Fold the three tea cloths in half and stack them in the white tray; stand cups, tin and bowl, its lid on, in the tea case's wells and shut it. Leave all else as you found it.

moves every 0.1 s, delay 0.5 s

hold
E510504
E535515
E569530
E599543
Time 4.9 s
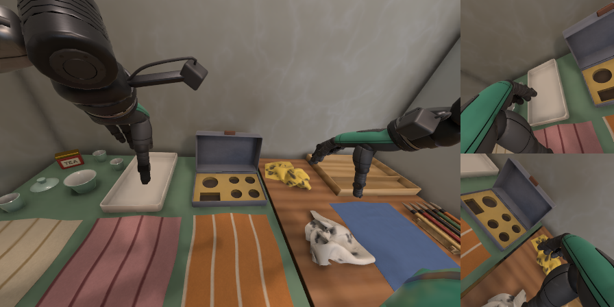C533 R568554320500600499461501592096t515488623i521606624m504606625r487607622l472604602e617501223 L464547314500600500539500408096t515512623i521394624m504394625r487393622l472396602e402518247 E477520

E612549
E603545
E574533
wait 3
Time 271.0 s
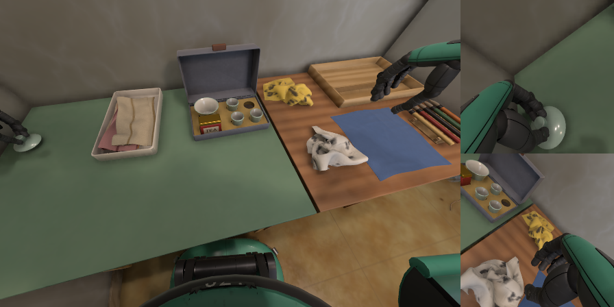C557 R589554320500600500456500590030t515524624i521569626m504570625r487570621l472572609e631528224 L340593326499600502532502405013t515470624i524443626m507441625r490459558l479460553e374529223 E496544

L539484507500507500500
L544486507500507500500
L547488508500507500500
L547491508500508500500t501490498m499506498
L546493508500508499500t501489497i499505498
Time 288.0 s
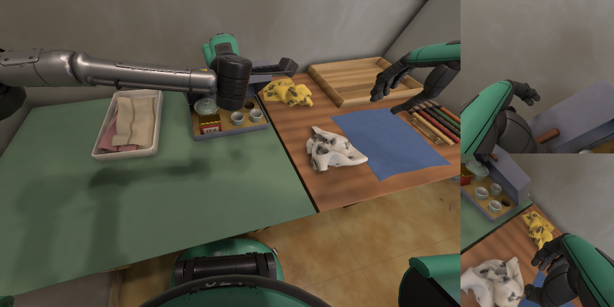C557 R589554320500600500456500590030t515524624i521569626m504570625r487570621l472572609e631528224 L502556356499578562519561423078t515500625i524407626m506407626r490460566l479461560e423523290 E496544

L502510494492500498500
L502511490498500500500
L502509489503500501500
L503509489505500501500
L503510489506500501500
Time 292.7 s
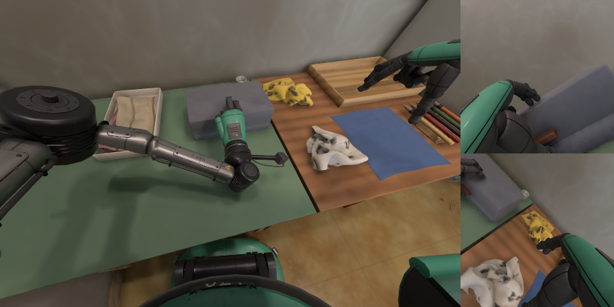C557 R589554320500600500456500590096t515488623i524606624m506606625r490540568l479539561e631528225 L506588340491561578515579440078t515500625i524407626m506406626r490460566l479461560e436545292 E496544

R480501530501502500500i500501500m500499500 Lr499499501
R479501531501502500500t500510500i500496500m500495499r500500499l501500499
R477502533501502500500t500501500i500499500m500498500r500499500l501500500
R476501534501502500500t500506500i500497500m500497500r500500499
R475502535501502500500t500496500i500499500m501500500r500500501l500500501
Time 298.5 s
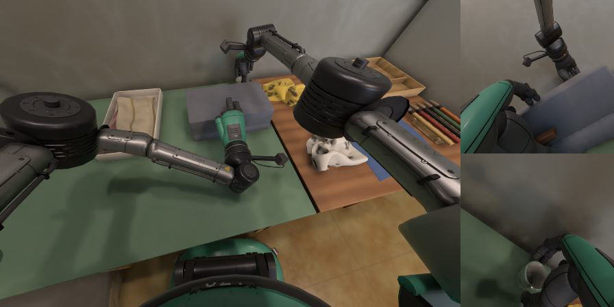C557 R515596405500600501476499597050t515514625i523579626m507578625r490540566l479539560e543537300 L507588340492562578515578440078t515500625i524407626m506406626r490460566l479461560e435547291 E496544

Rt500499500i500494500m500501500
Rt500503500i500498500m500499500
Rt500508499i500498499m499497499r500500499l500500499
Rt501511498i500497499m499496499r500500497l500500497
Rt501508499
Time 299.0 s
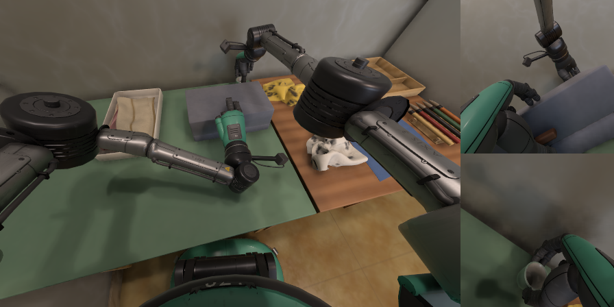C557 R515596405500600501476499597039t515518625i524572626m507573625r490540566l479539560e543537300 L507588340492562578515578440078t515500625i524407626m506406626r490460566l479461560e435547291 E496544

Rt501508499i499496499m500496499r500500497
Rr500500497l501501498
Rt500508499l501501498
Rr500500497l501501498
Rr500500497l500500498
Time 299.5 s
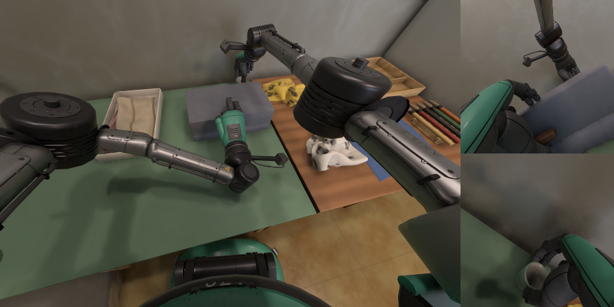C557 R515596405500600501476499597038t515519624i524571626m506572625r490540563l479539557e543537300 L507588340492562578515578440078t515500625i524407626m506406626r490460566l479461560e435547291 E496544

hold
Rr500501498l500500498
R500494500e506498502
R500486501e514495503
R502478501r499501499l500501499e520492504
R504474500e521490503
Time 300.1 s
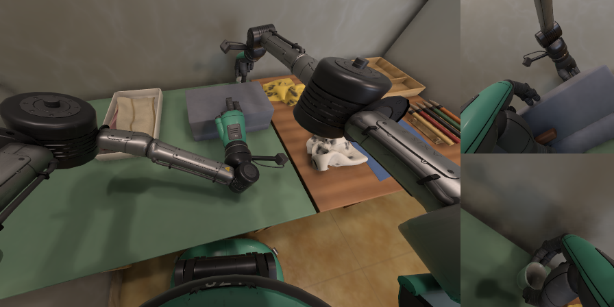C557 R515596405500600501476499597038t515519624i523571625m506572625r491540559l479540554e543537300 L507588340492562578515578440078t515500625i524407626m506406626r490460566l479461560e435547291 E496544

R507472499e523488503
R511472498r500501499e524488502
R519474498e528489501
R528473499e531489499
R534477497
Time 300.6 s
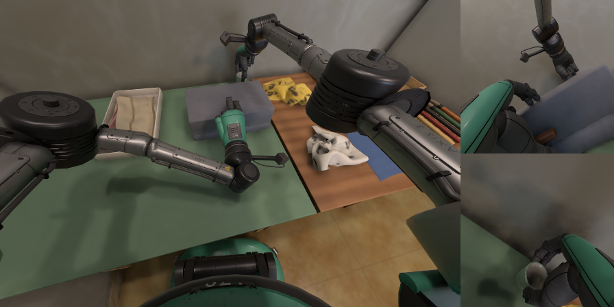C557 R515588405500600501476499597038t515519624i523571625m506572625r490541557l478541552e549534302 L507587339492562578515578440078t515500625i524407626m506406626r490460566l479461560e435547291 E496544

R535480495500499501500
R536487491500498500500
R537490488500497500500
R538493484500497500500
R539495481500497500500
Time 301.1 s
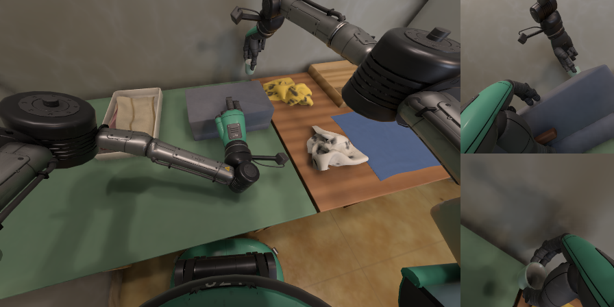C557 R528575404500600501476499597038t515519624i523571625m506572625r490542557l478541552e564528302 L507588340492562578515578440078t515500625i524407626m506406626r490460566l479461560e435547291 E496544

R538496477500497500500t500510498i500495499m500495498r500501499l500500499e544499482
R535497474500496500500t500511498e543498478 Lr500500499
R530497472i499494499
R524499471499497500500t501511498
R520499471
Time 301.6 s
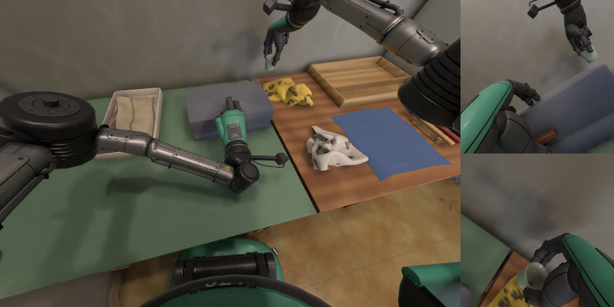C557 R544571398500600501472499596038t515519624i523571625m506572625r490542557l478541552e586528297 L507588339492562578515578440078t515500625i524407626m506406626r490460566l479461560e435547291 E496544

R517501471
R516501472
R514502474 Lr500500501
R512501476
R510502478t501509499i500495499l500501500
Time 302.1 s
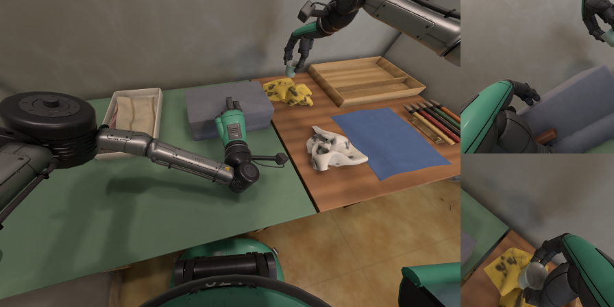C557 R559570384500600501468499595037t515519624i523571625m506572625r490543556l478541551e605528286 L507588340492562578515578440078t515500625i524407626m506406626r490460566l479461560e435547291 E496544

R507501484500500500500t501507499i500496499m500496499
R504501492
Rt501508499
hold
hold
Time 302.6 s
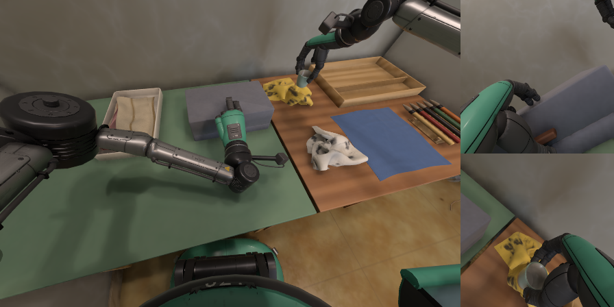C557 R565571371500600501468499595037t515519624i523571625m506572625r490543556l478541551e615529275 L507588340492562578515578440078t515500625i524407626m506406626r490460566l479461560e435547291 E496544

L500497500
L499495501501500500500e496503498
L499493502e494505497
L499494502499500500500e494506497
L499493501
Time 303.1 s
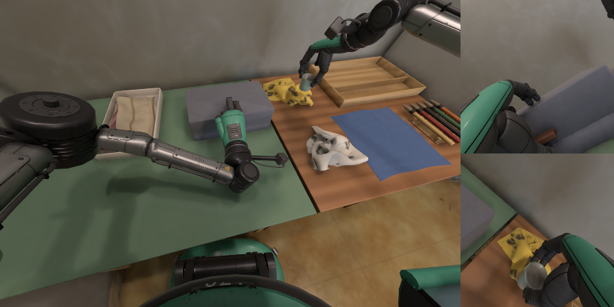C557 R566572369500600501468499595037t515519624i524571625m506572625r490543556l478542551e617529273 L507588339492562578515578440078t515500625i524407626m506406626r490460566l479461560e435547291 E496544

L499493501
L499494501
L500497501t499498500
L500499500499500500500
L500500500
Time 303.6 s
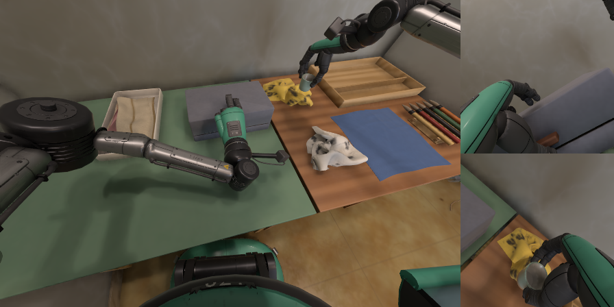C557 R566572369500600501467499595037t515519624i524571625m506572625r490543556l478542551e617529273 L506585340492562578515578439079t515501624i524407626m506406626r490460566l479461560e433548290 E496544

hold
L500498500t500498500
L499493501499500499500
L499488502498501499500
L499486503497501499500
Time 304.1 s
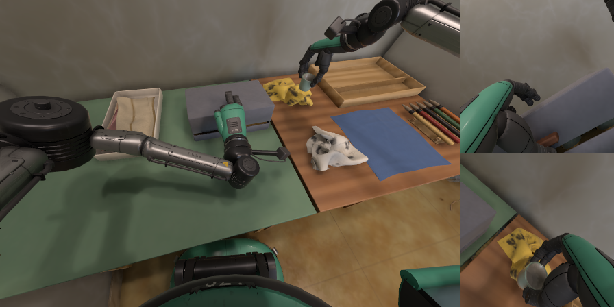C557 R566572369500600501467499595037t515519624i524571625m506572625r490543556l478542551e617529273 L506584341492563577515578439079t515500624i524407626m506406626r490460566l479461560e432548290 E496544

L499485504497501498500
L498483505497500498500
L498481506496500498500e494488501
L498481506496501499500
L498482507496501498500
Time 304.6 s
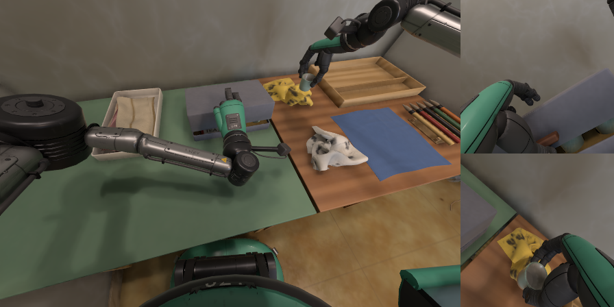C557 R566572369500600501468499595037t515519624i524571625m506572625r490543556l478542551e617529273 L506580341493565576515576437078t515499624i524407626m506406626r490460566l479461560e430546290 E496544

L498483508496501498500t500500501
L498483509496501498500
L497483510497501499500
L497483511498500499500t500499500
L497484511497500498500e495490500
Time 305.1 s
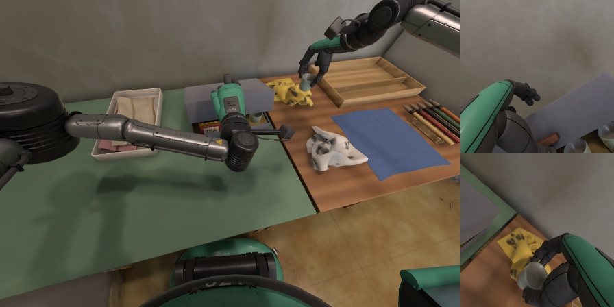C557 R566572369500600501468499595037t515519624i524571625m506572625r490543556l478542551e617529273 L505572344496570572517571432077t515499624i524407626m506406626r490460566l479461560e427541290 E496544

L497485511497501498500e495489500
L496484512497501498500
L496486513497501499500
L496486514497500499500
Rm500497500r500500501 L496487514497500499500t500500499
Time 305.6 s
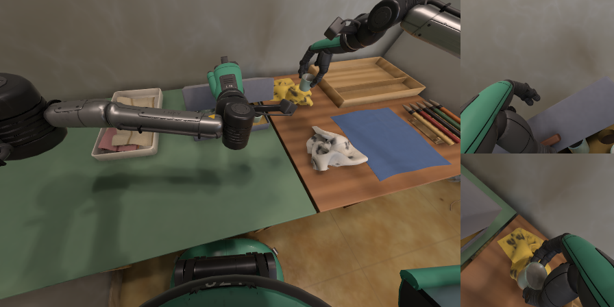C557 R566572369500600501468499595037t515519624i524571625m506572625r490543556l478542551e617529273 L504564349498574567518566428078t515500625i524407626m506406626r490460566l479461560e424538290 E496544

L496487514497501498500
L496488514497501498500
L496489513498501498500
L497492510
hold
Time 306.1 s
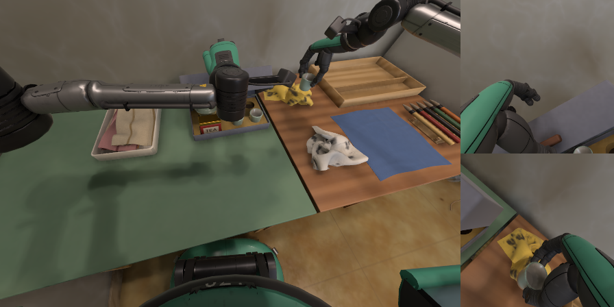C557 R566572369500600501467499595038t515519624i524571625m506572625r490543556l478542551e617529273 L502557356501577563519562424078t515499625i524407626m506406626r490460566l479461560e422534290 E496544

L500499501500500500500t500500501
hold
hold
L498498506496501498500t500497500i500502500m500503500
L496496513492502495500t500491500i500507500m500508500e496495499
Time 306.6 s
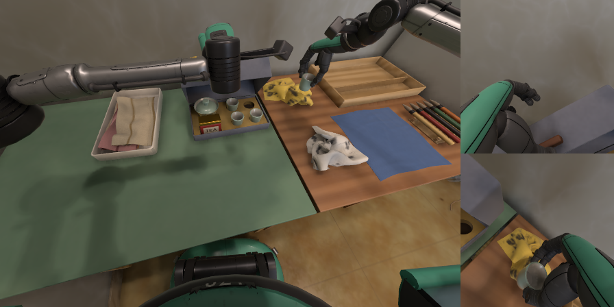C557 R566572369500600501468499595038t515519624i524571625m506572625r490543557l478542551e617529273 L501553361503579561519559422078t515500624i524407626m506406626r490460566l479461560e421532289 E496544

L495494517490501495500t500499500i500511500m500512500e497493499
L495495517490501496500t500504500i500511500m500512500e501494500
L496496516489500497500i500511500m500512500e504495501
L496497516489500497500i500512500m500512500e505495502
L496497517489500497500i500512500m500512500
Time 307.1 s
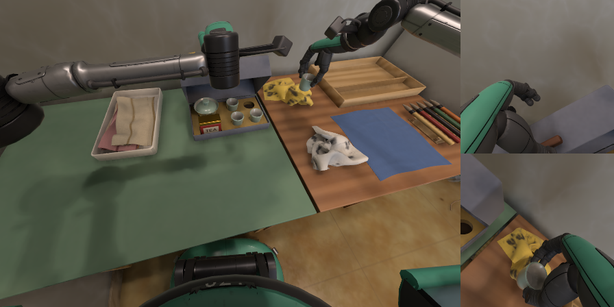C557 R566572369500600501468499595038t515519624i524571625m506572625r490543557l478542551e617529273 L500552364507583555521553417069t515495625i524411626m506411626r490460566l479461560e420531289 E496544

L495498517489500497500t500494500i500501499m500502499r500500499l500500499
L495498517489500497500t501479500i499505499m500505498r500500498l500500498
L496499517489500497500t500497500i500504500m500502500r500499500l501500500
L496499517489500497500t500497499i500504500r500500501
L496500516489500497500t500498499i501502500r500500501l500500501
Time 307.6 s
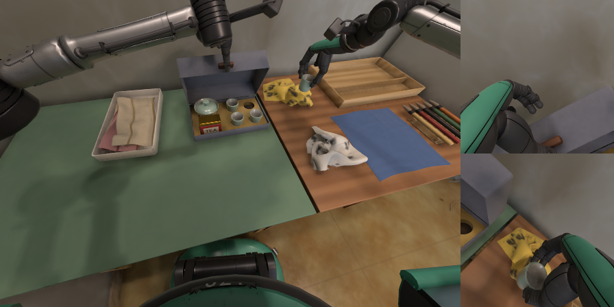C557 R566572369500600501467499595038t515519624i524571625m506572625r490543557l478542551e617529273 L498551371512591540522537410058t515501625i524428626m506429626r490460566l479461560e422529290 E496544

L496501515490500498500t500489500
L496502515490500498500t500486500
L496502514491500498500t500486500
L496502513491500498500t501487498i499506499m500508498r500500498l500500499
L497502511493500498500t502477493i498513496m499514494r500500497l501500497
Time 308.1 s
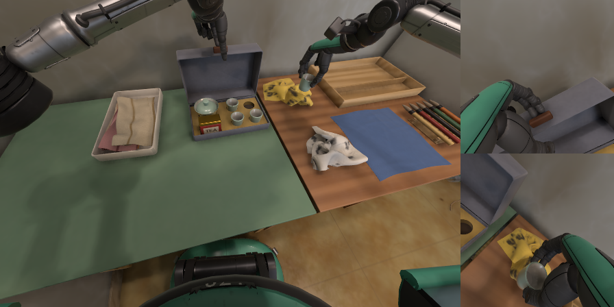C557 R566572369500600501468499595038t515519624i524571625m506572625r490543557l478542551e617529273 L497551379517596521524517404044t515491624i524432625m506432625r490460566l479461560e429527292 E496544

L498502509494500498500t503474490i498516495m499516493r500500497
L498501507495499498500t499505502i500495502m500494502r500500501l500500501
L498501505495499499500t498513504i501489503m501489504l500500502
L499502504496500500500t498516505i501487503m501488504
L499502504497500499500t499507502i501495501m500496501
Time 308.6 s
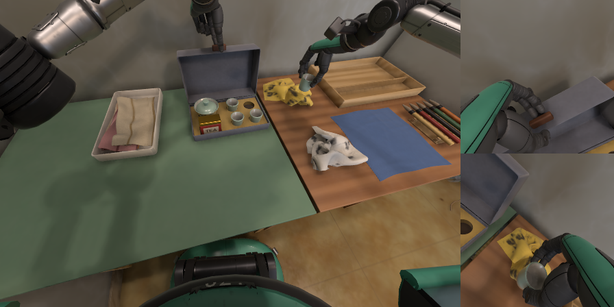C557 R566572369500600501468499595038t515519624i524571625m506572625r490543557l478542551e617529273 L495553386520598505524500403016t516469623i523438624m506438624r490460565l478461559e438525294 E496544

L499500504498500499500t500501501i500499500
L499500503t500498500i500502500m500502500
Lm500502500
hold
hold
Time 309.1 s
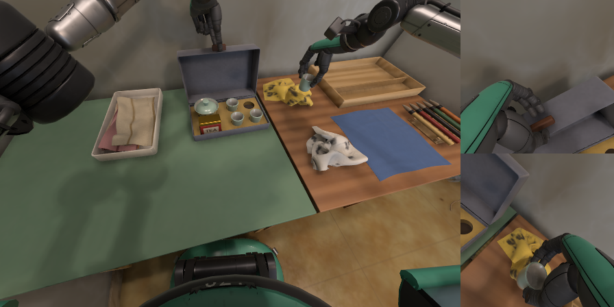C557 R566572369500600501468499595038t515519624i524571625m506572625r490543557l478542551e617529273 L494554388522597497524492403030t515476625i524431626m506430626r490460566l479461559e444524294 E496544

R493501499
R485503498500501500500
R477505497
R475505498e494498508
R472506498500501500500
R469507498
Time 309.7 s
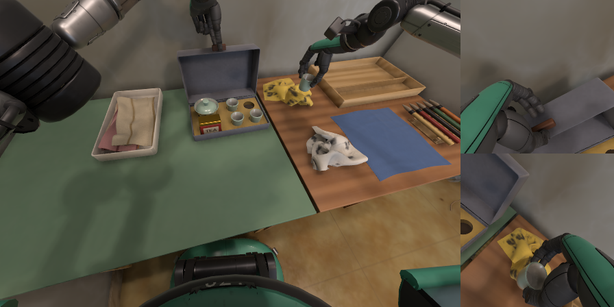C557 R566572369500600501468499595038t515519624i524571625m506572625r490543557l478542551e616529273 L494554389523597496524491403026t515474625i524433626m506433626r490460566l479461559e446523294 E496544

R467508499500501500500
R467508499
R466508500500501500500
R465508500
R466508501501501500500
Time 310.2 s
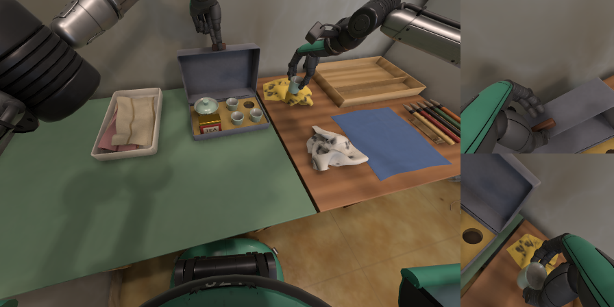C557 R554574368500600501469499595038t515519624i524571625m506572625r490543557l478542551e613529278 L494554389523597496524491403026t515474625i524433626m506433626r490460566l479461559e446523294 E496544

R468508502501501500500e481500515
R471507503
R474506503
R477507503
R481506504
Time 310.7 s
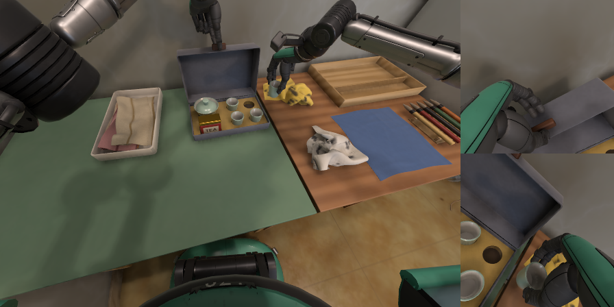C557 R538579368500600500470500595038t515519624i524571625m506572625r490543557l478542551e605531285 L494554389523597496524491403026t515474625i524433626m506433626r490460566l479461559e446523294 E496544

R489503502
Rt501508499m500496499l501499500
R500499499
hold
hold
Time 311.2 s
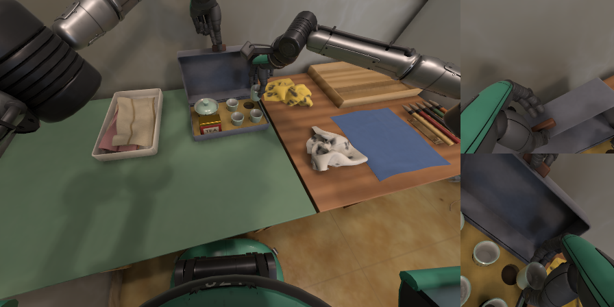C557 R524583370500600501471499596038t515519624i524571625m506572625r490543557l478542551e596532292 L494554389523597496524491403026t515474625i524433626m506433626r490460566l479461559e446524295 E496544

hold
R498502500
R497504500
R496508499
R496509499
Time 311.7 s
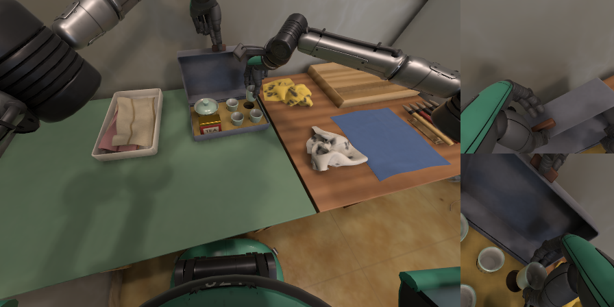C557 R522584370500600501471499596038t515519624i524571625m506572625r490543557l478541551e596533292 L494554389523597496524491403026t515474625i524433626m506433626r490460566l479461559e446524294 E496544

R497510499
R499508500
R500505500
R500502500
hold
hold
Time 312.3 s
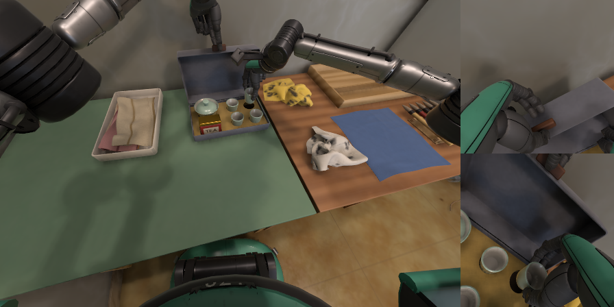C557 R521587370500600501471499596038t515519624i524571625m506572625r490543557l478541551e594534292 L494554389523597496524491403026t515474625i524433626m506433626r490460566l479461559e446523294 E496544

hold
R500502499
R500505499
R500508499
R500508500
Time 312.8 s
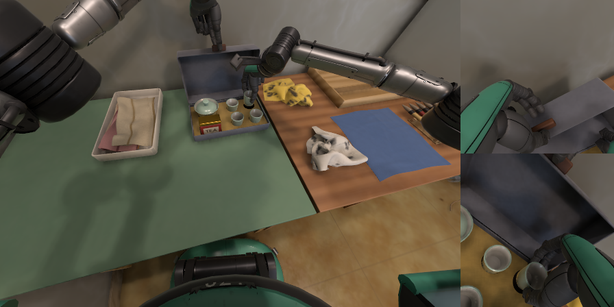C557 R521589370500600501471499596038t515519624i524571625m506572625r490543557l478541551e594535293 L494554389523597496524491403026t515474625i524433626m506433626r490460566l479461559e446524295 E496544

R500508500
R500506500
R500505499
R500503499
hold
hold
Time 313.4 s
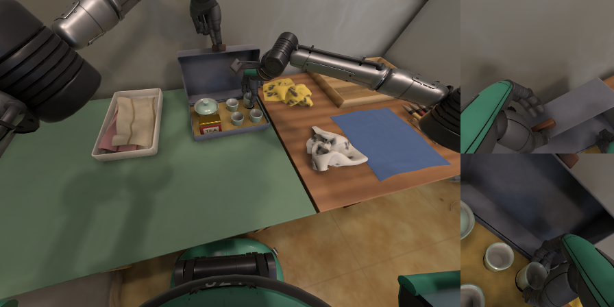C557 R521592370500600501471499596038t515519624i524571625m506572625r490543557l478541551e594537292 L494554389523597496524491403026t515474625i524433626m506433626r490460566l479461559e446524294 E496544

hold
hold
hold
hold
hold
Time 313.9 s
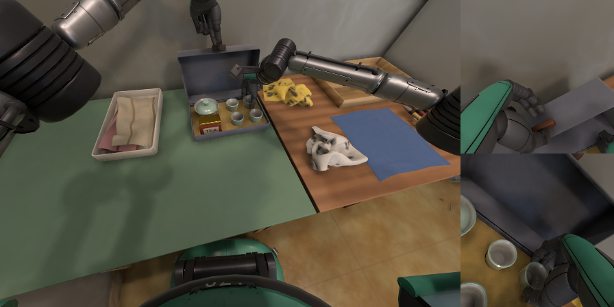C557 R521595370500600501471499596038t515519624i524571625m506572625r490543557l478541551e594537292 L494554389523597496524491403026t515474625i524433626m506433626r490460566l479461559e446524294 E496544

Rt501504499i499498499m500498499
Rt499500500i500499500m500499500
Rt500499500i500501500m500501500
Rt500499500i500502500m500502500
Rt500498500i500503500m500503500
Rt500497500i500503500m500503500
Rt500494500i500508500m500507500r500499502l500500502
Rt500496500r500498506l500499503
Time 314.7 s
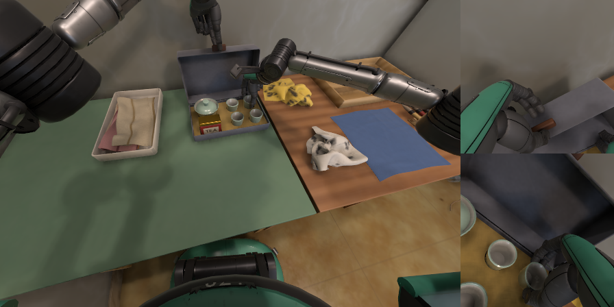C557 R521594370500600501471499596040t515517624i524571625m506573626r490543557l478541551e594537292 L494554389523597496524491403026t515474625i524433626m506433626r490460566l479461559e446524294 E496544

Rr500499504l500498506
Rr500497504
Ri500501500r500498503l500500503
Rr500499503l501500502
Rr500501503
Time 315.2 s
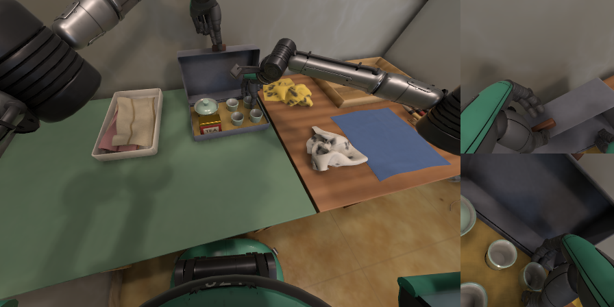C557 R521594370500600501471499596052t515512624i524579625m506580626r490542559l478541553e594537292 L494554389523597496524491403026t515474625i524433626m506433626r490460566l479461559e446524295 E496544

Rr500500502l500500502
Rr500500502l500500501
R500498500l500500501
R500491499e501493501
R500483499
